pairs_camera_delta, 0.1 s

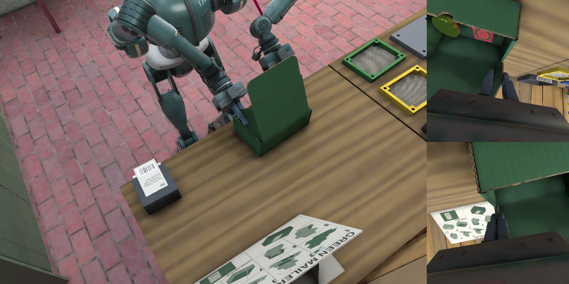R 109 -73 1027, 57 82 -2, 80 -54 25, 2. L 262 -205 1064, 51 84 18, 80 -54 25, 18. Base. Camera 957, -9 -53 -84

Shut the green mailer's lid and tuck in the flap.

R: position x=+2 y=+1 z=+1 rotation rx=+0.6 ry=-0.1 rz=-0.3 grip=-2 | L: position x=-12 y=-25 z=-11 rotation rx=+4.5 ry=-3.0 rz=+1.5 | base forward=+0 left=+0 turn_left=+0.0
